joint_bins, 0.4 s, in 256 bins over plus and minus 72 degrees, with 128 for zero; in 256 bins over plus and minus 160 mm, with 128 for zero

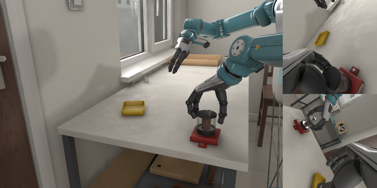R joints 68 58 -61 118 71 -44 -23, 528 -155 156, 41 8 -91, 28 94 21, 44, tips 15 17 124, 21 77 125, 4 77 125. L joints 87 52 -95 122 52 -50 38, 470 127 73, 0 1 -100, -73 69 1, 63, tips 15 -8 124, 21 -86 126, 4 -86 125. Torso joints 228. Base. Camera 659 758 350, 1 -95 -30, -100 1 -4

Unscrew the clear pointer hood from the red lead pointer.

128 128 128 128 128 128 128 118 128 128 128 128 128 128 128 128 128 146 123 109 107 201 146 28 168 128 128 128 128 128 128 128 128 128 129 128 128 128
